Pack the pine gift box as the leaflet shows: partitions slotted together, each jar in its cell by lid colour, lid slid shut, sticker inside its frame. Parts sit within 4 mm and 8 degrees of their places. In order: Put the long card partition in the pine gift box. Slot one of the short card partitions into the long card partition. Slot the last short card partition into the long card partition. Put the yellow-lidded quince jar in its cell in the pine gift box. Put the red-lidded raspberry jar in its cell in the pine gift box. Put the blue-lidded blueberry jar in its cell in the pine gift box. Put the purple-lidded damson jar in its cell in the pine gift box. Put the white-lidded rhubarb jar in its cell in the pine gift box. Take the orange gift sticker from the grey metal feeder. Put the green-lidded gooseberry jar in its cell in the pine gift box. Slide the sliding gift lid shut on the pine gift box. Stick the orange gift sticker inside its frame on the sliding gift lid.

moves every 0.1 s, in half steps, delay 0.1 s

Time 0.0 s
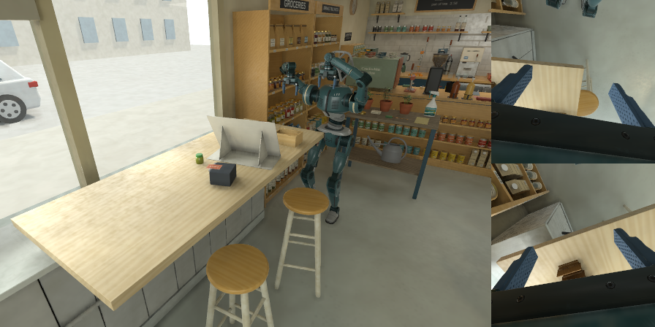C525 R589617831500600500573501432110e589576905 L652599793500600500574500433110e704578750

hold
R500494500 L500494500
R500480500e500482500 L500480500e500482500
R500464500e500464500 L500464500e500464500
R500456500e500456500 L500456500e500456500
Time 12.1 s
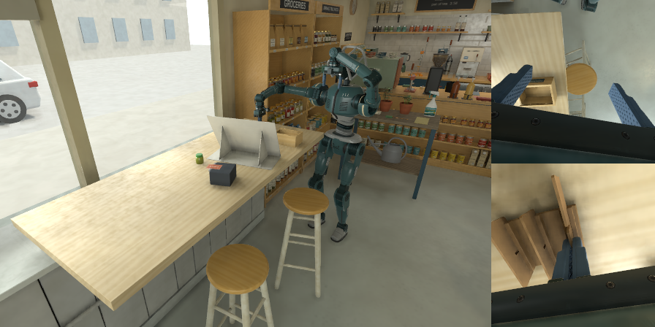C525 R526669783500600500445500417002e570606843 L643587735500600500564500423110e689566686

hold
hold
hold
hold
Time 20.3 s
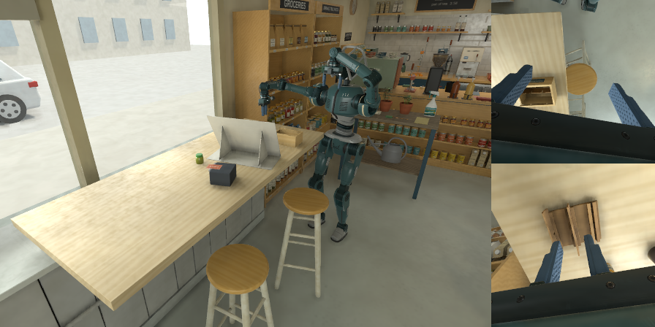C525 R535649790500600499446499416032e575602854 L643587735500600500564500423110e689566686

hold
R500504500
R494514504e502496502
R486526509
R477544515502502500500
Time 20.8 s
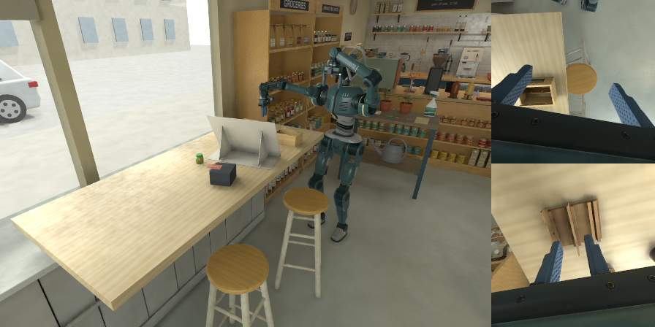C525 R534651791500600499445499416032e575601854 L643587735500600500564500423110e689566686

R475560521
R479558515
R486554509
R494544504
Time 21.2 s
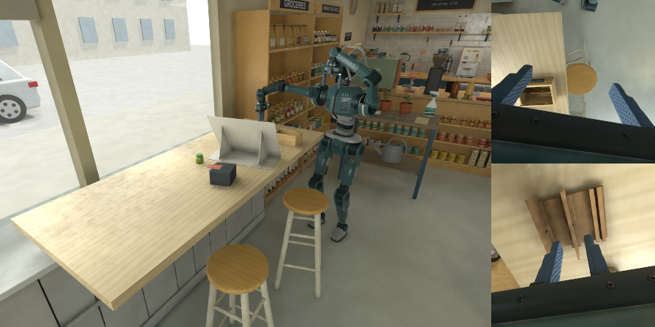C525 R529663794500600501445501417032e574605855 L643587735500600500564500423110e689566686

R498534502
R500520500
hold
hold
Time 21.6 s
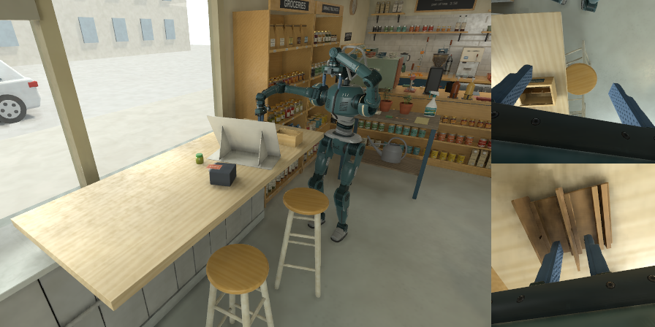C525 R529669795500600501445500417032e574607854 L643587735500600500564500423110e689566686

hold
R500498500500502500468
hold
R500500500
hold
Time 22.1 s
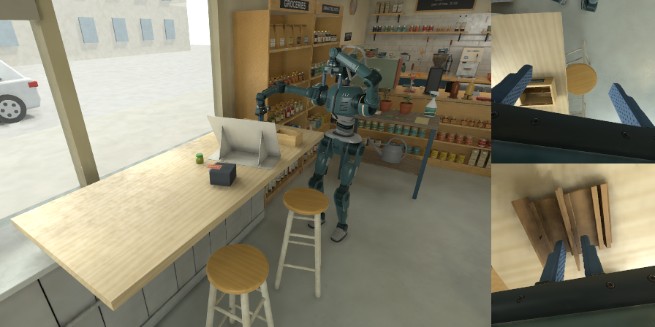C525 R529669795500600501444500417018e574607855 L643587735500600500564500423110e689566686

hold
hold
hold
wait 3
R500482500
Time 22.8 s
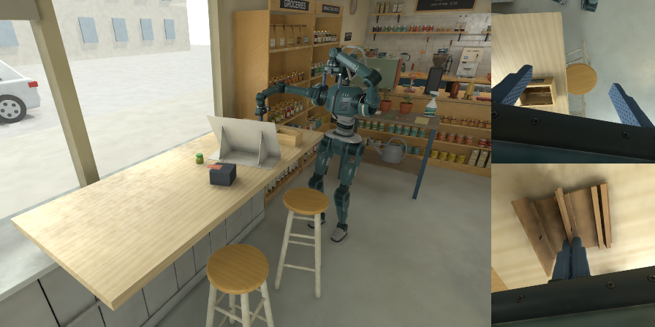C525 R529669795500600501444500417002e574607855 L643587735500600500564500423110e689566686

R502460498500498500500
R509438482500488500500e500478492
R518430461500476500500e495468476
R529438431500462500500
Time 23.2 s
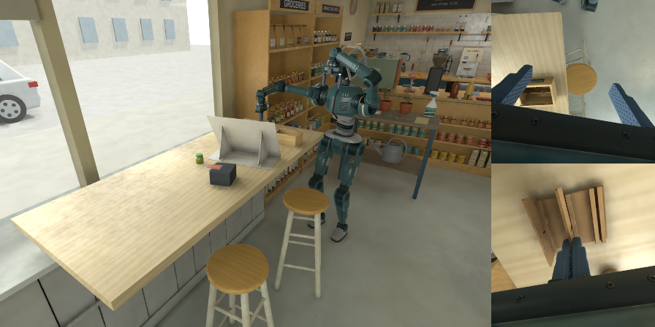C525 R530661793500600500447500415002e574605854 L643587736501600500564500423110e689566686

R538450409500448500500
R544460400500442500500
R544464398500440500500
R544470396500440500500e491474418
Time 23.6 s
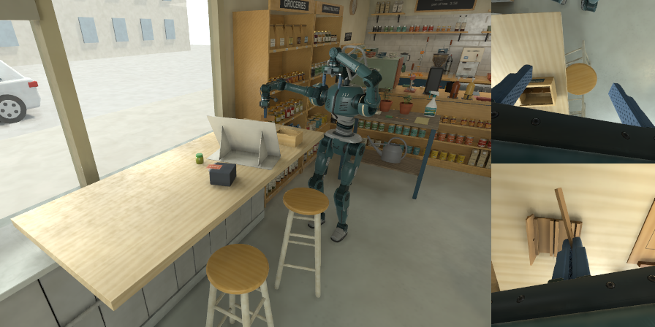C525 R537649775500600500481500402002e571599842 L643587735500600500564500423110e689566686

R546478394500438500500e495476412
R546484392500436500500e500486410
R544490394498438500500e504492410
R546494394498438500500e510494406
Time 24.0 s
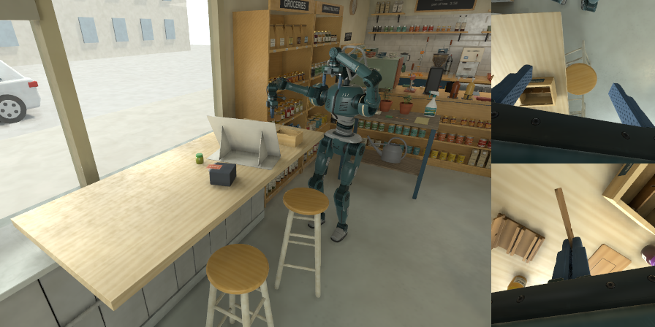C525 R548644752500600501528501404002e571595823 L643587735500600500564500423110e689566686

R546496394498438500500e516496403
R542500400500442502500
R540502405498446502500
R529502429498458500500
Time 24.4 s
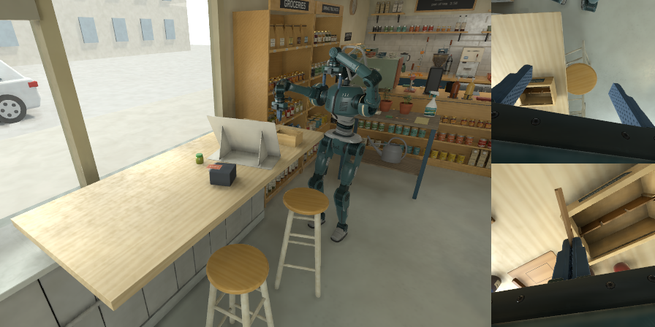C525 R558643729500600501568501427002e574594802 L643587735500600500564500423110e689566686

R520502453500472500500
R509502478500486500500
R502502494
hold
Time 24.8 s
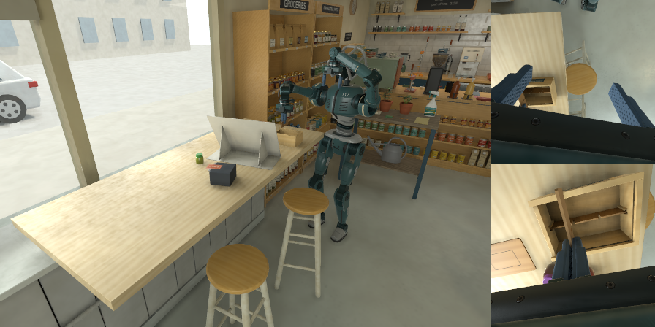C525 R563644718500600501583500445002e578596791 L643587735500600500564500423110e689566686

hold
R492510490498502502500
R487520479
R489526482
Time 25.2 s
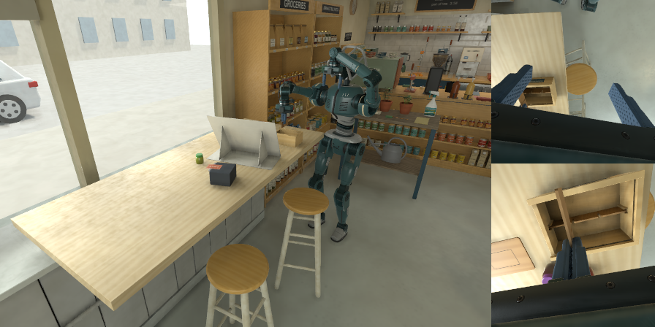C525 R562645717500600500583500444002e579596790 L643587735500600500564500423110e689566686

R492524490
R496522496
R500520500
R500522500
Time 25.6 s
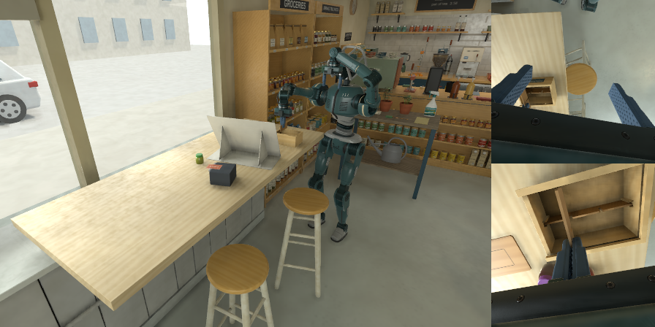C525 R561650714500600500583500444002e579599787 L643587735500600500564500423110e689566686

R500522500
hold
hold
hold
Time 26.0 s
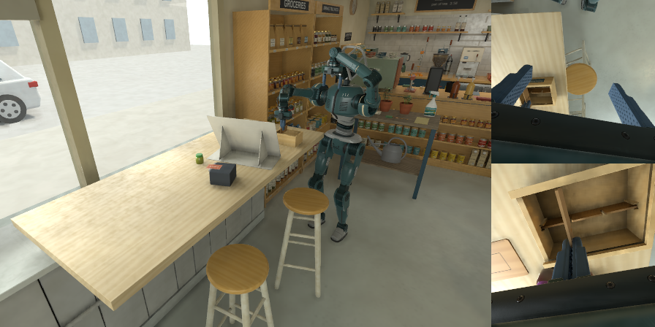C525 R561654714500600500583500444002e579601787 L643587735500600500564500423110e689566686

R500500500
R500504500
R498516500e500500500
R498528500
R500530500
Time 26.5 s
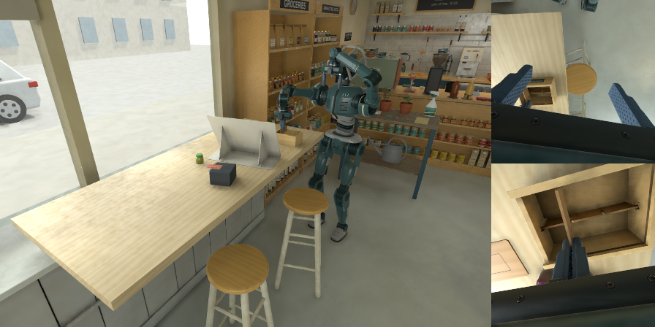C525 R561656714499600500583500444002e579601787 L643587735500600500564500423110e689566686

R500530500500502498500
R500524500
R500520500500500500500
R500524500
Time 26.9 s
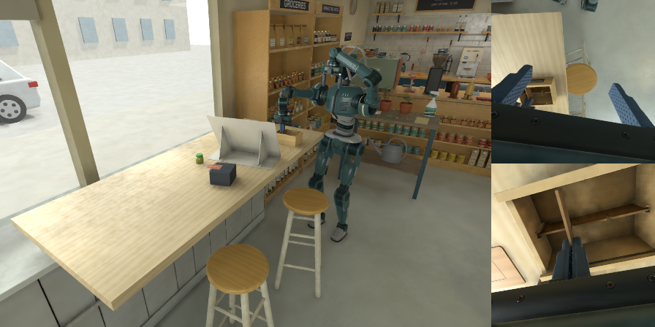C525 R561662714500600500582499443002e578604787 L643587735500600500564500423110e689566686

R500528500
R500526500
R500522500
R500518500
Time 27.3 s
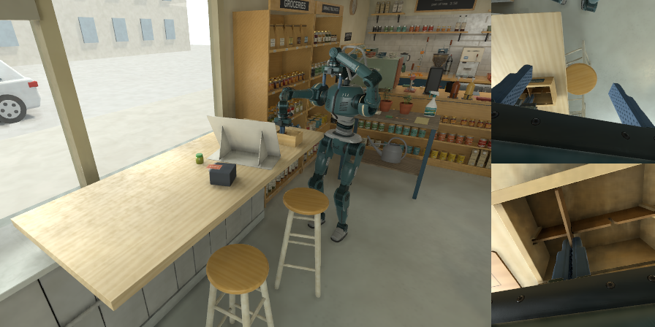C525 R561667714500600500583500444002e578607787 L643587735500600500564500423110e689566686

R500514500
hold
hold
hold
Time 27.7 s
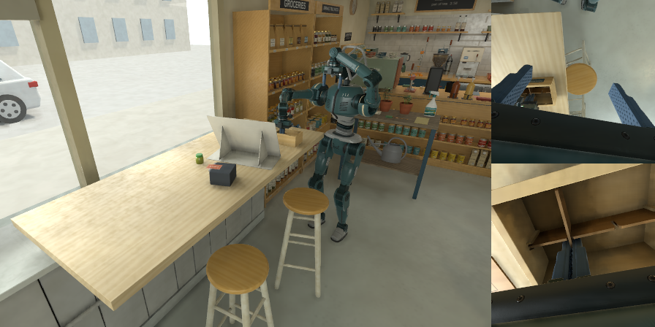C525 R561670714500600500583500444002e577609787 L643587735500600500564500423110e689566686

R500502500500500500514
hold
hold
hold
hold
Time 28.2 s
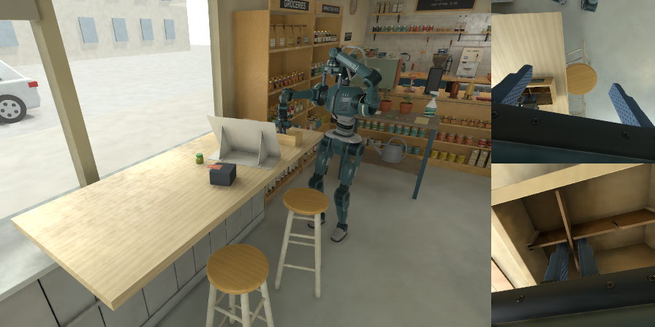C525 R561670714500600500583500444016e578609787 L643587735500600500564500423110e689566686

hold
R500480498
R500460500
R500438500e506464500
R500424506500502500500
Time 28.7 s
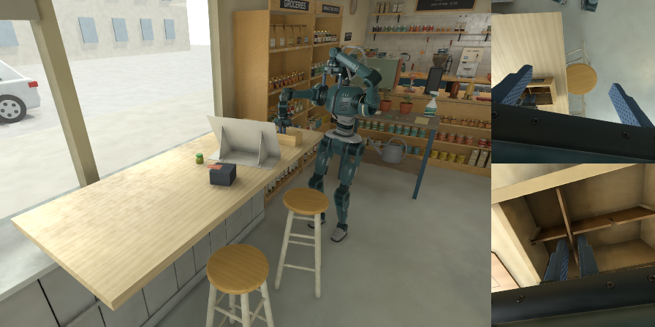C525 R561666714500600500583500444016e578607787 L643587735500600500564500423110e689566686

R495426526500514500500
R488440554500528500516
R481466585500544500500
R478488607500554498500e470480609
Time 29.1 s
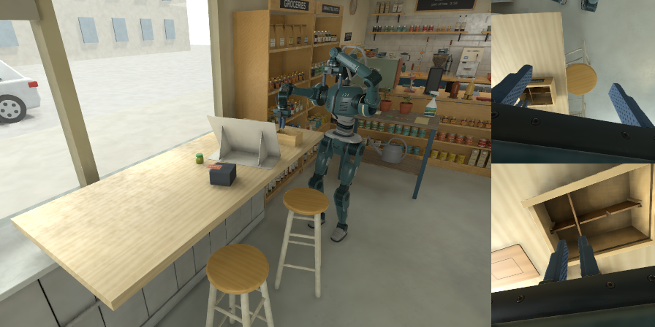C525 R559651720500600500576500435021e576599793 L643587735500600500564500423110e689566686

R477500615502558498500
R475502617502562498500
R475502615500560498500
R475502615500560500500
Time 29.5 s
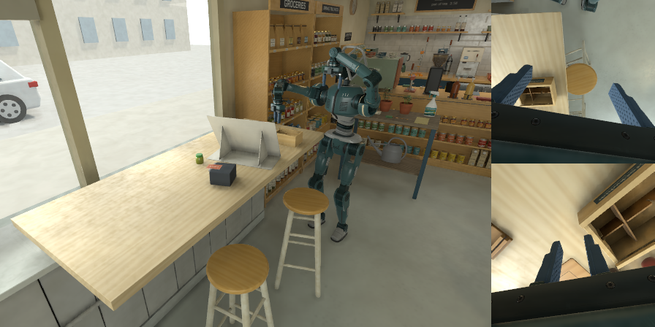C525 R554649744500600500541500409032e570596818 L643587735500600500564500423110e689566686

R476502613502560500500
R475500615502560498500e514506597
R475500615502558498500e520508593
R476500611500558498500e525516589
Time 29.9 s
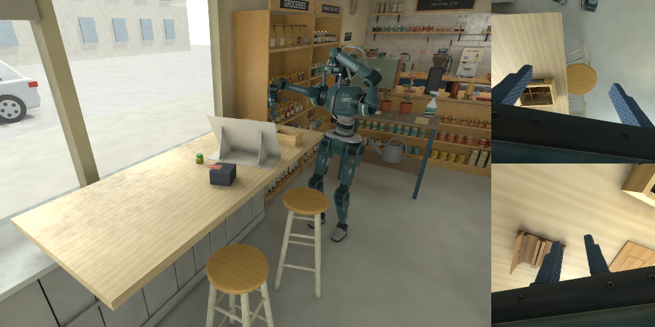C525 R548649769499600500496500400032e571598841 L643587735500600500564500423110e689566686

R478500607500558500500
R480500597502550500500
R483502575502538498500
R488500552500526498500
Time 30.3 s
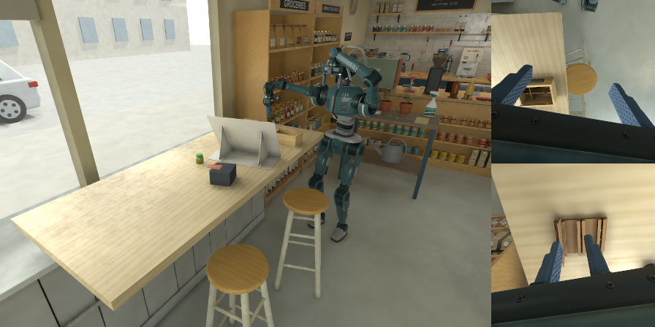C525 R543649793499600500455500410032e577602860 L643587736500600500564500423110e689566686

R495500526500514500500
hold
hold
hold
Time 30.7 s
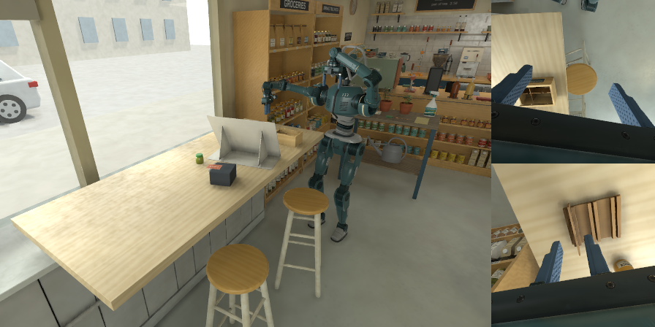C525 R541649800500600500444500417032e579604864 L643587735500600500564500423110e689566686

R492512504
R484528509
R475546517
R473556519500502500500
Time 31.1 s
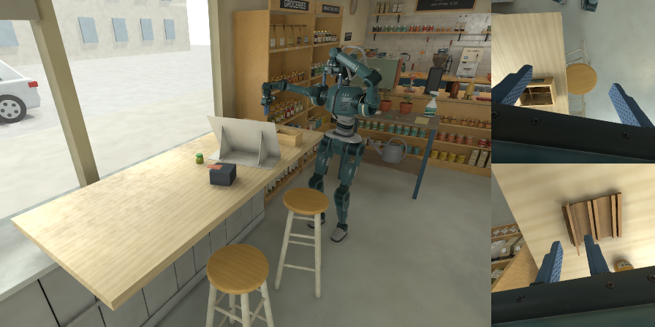C525 R540652801500600500445500417032e579605864 L643587735500600500564500423110e689566686

R479556515
R486554509
R494544504
R498534502
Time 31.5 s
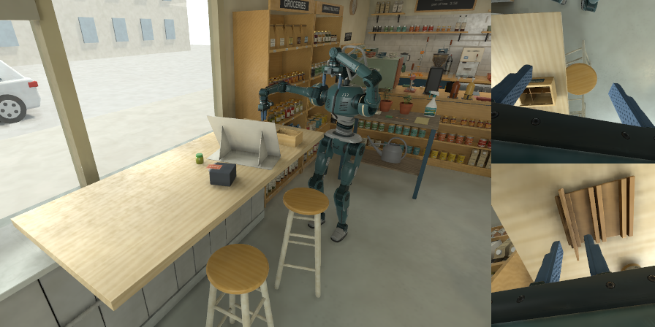C525 R535664804500600500444500417032e579609865 L643587735500600500564500423110e689566686

R500520500
R500506500
hold
hold
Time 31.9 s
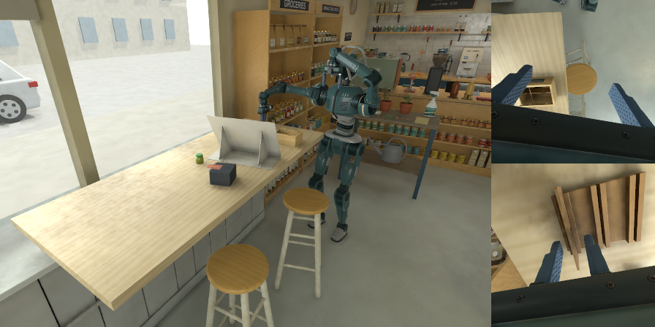C525 R535669804500600500444500417032e579610865 L643587735500600500564500423110e689566686

R500500500500500500468
hold
hold
hold
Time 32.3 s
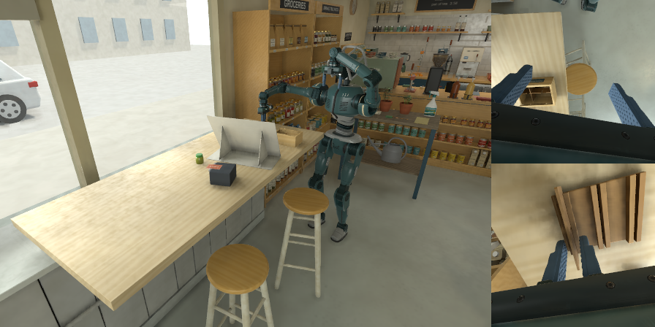C525 R535669804500600500444500417015e579610865 L643587735500600500564500423110e689566686

hold
hold
hold
hold
R500480500e500488498
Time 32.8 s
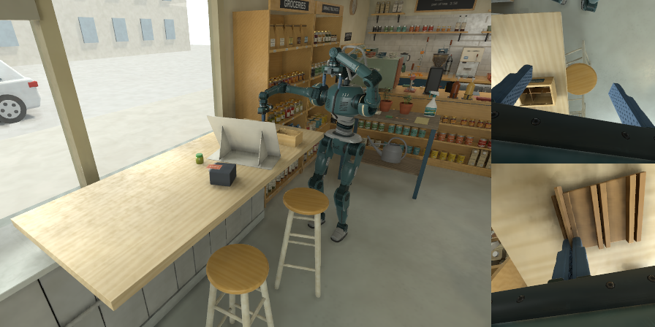C525 R535669804500600500444500417002e579610865 L643587735500600500564500423110e689566686

R502458496500498500500
R509438476500488500500
R520430453502478500500
R531440425502464500500
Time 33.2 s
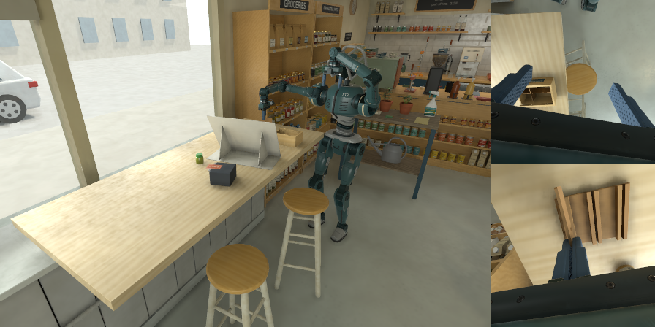C525 R536659801500600500449500414002e579607864 L643587736500600500564500423110e689566686

R540456403500454500500
R544466394500450500500e477462429
R544468392500448500500
R544470392500448500500
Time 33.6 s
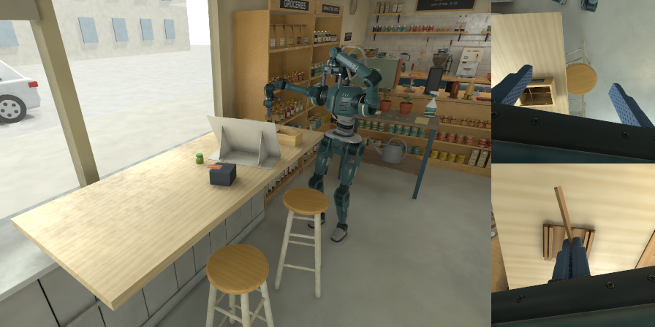C525 R545649780499600501481501402002e574600851 L643587735501600500564500423110e689566686

R544476388498446500500
R544484390498448500500
R544486388498448500500e496480402
R547490386500446500500e504482400
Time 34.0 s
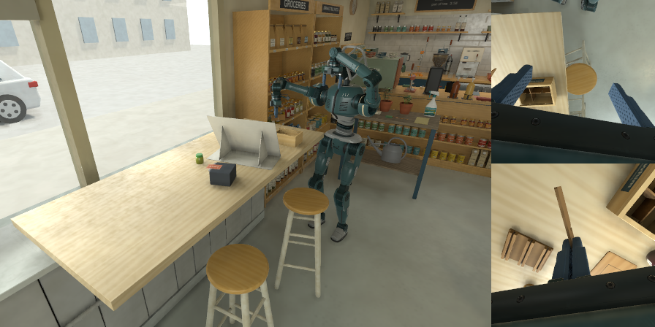C525 R555645756500600500522501402002e571595832 L643587735500600500564500423110e689566686

R547492386500446502500e510490398
R544498388498446500500e516496395
R544500388498446500500
R542500394498450502500
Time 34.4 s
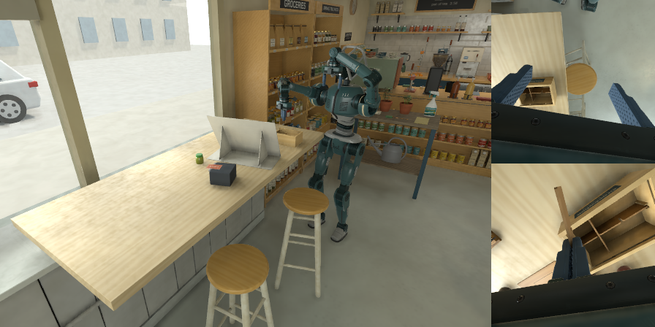C525 R566643730500600501559500420002e573592808 L643587735500600500564500423110e689566686

R538502401498454502500
R531502423498464500500
R520504449500476500500
R507502476500488502500
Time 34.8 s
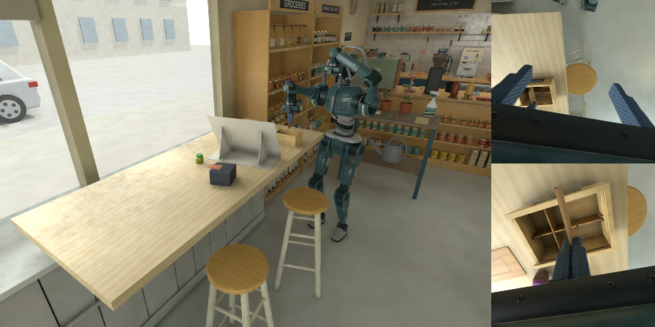C525 R574644711500600500581500442002e581595787 L643587735500600500564500423110e689566686

R500500494
R498500500498500500500
hold
R498502498
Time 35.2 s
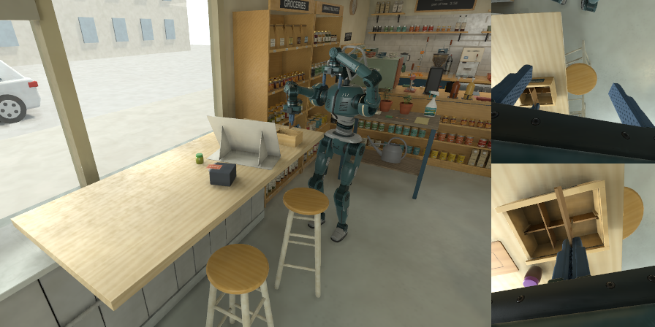C525 R574644709500600500583500445002e582595784 L643587735500600500564500423110e689566686

R492510490500502500500
R485520481
R487526481
R492524490
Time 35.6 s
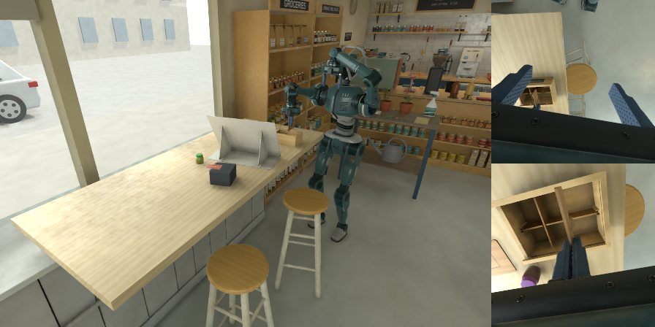C525 R572647707500600500583500444002e583597782 L643587735500600500564500423110e689566686

R496516498500500500500
hold
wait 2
R500502498
R500506498
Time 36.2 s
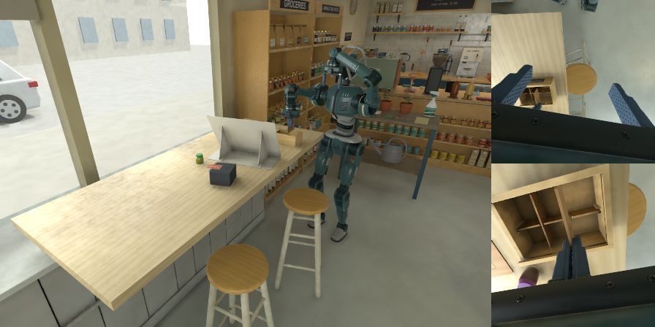C525 R572650706500600500583500444002e584599780 L643587735500600500564500423110e689566686

R500508500
R502510500
R502510500e500498500
R500510500
